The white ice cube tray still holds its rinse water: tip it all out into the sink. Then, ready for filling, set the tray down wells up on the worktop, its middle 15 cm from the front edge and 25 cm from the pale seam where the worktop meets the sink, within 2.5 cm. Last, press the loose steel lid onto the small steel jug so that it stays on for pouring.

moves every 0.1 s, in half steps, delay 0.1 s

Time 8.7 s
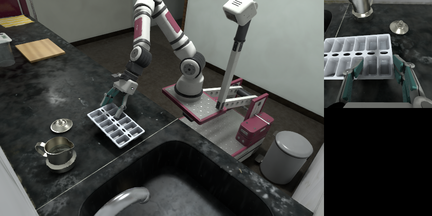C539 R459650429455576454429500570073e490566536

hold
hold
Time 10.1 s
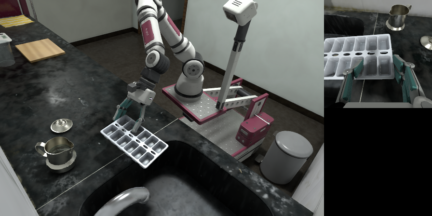C539 R480641398460576449421500561073e490565510

R554494419497486499500e496522427
R554494419497486499500e499524426
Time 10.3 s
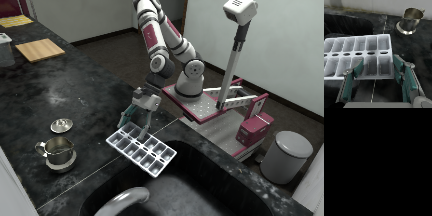C539 R486641389463576447418499557073e489567502

R554494419499486503500e502526423
R554492419500486506500e509526423
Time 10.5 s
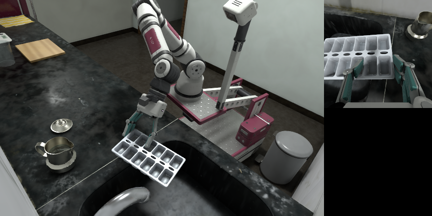C539 R492641380466576445415500553073e489569494

R552488424503484514500
R546484433504482524500
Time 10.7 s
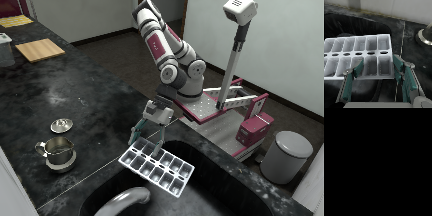C539 R498641371467576444413498548073e490572485

R535478449506480536500
R524476466509482543500
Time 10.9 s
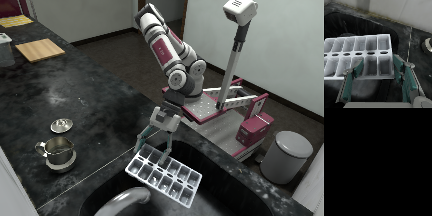C539 R503640363464574443410489542073e494573477

R520474472510482547500
R520474474511482549500e542498458
